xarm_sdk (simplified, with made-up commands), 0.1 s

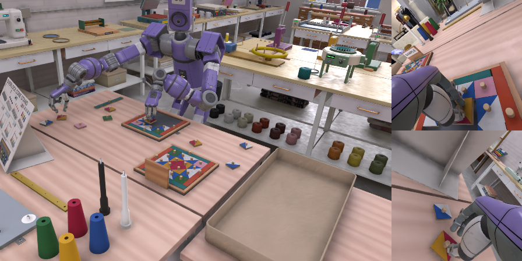R 706 -356 53, 0 0 -100, 77 -64 0, 23, tips 15 28 125, 24 66 126, 6 66 126, -10 41 65. L 507 67 48, 0 0 -100, -96 -28 0, 5, tips 15 -36 124, 24 -55 125, 6 -57 126, -10 -40 65. Base. Camera 1781 924 777, -81 -37 -46, -45 89 7
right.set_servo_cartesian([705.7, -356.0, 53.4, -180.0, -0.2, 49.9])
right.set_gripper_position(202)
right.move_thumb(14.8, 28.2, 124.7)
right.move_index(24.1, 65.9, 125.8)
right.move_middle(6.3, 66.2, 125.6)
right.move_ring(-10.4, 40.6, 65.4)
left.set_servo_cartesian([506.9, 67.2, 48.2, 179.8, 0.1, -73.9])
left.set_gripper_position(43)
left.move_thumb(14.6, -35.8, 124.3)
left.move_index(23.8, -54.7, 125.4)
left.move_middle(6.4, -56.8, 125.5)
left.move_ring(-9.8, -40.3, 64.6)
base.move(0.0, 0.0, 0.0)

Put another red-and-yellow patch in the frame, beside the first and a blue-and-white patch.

right.set_servo_cartesian([705.4, -355.6, 53.3, -180.1, -0.3, 50.0])
right.move_thumb(14.9, 28.0, 124.7)
right.move_index(24.1, 65.5, 125.3)
right.move_ring(-10.4, 40.6, 65.5)
left.set_servo_cartesian([506.8, 67.3, 48.6, 179.9, 0.0, -74.2])
left.set_gripper_position(0)
left.move_thumb(15.1, -38.5, 123.7)
left.move_index(23.4, -52.7, 124.8)
left.move_middle(6.4, -56.8, 124.8)
left.move_ring(-9.8, -40.3, 64.5)
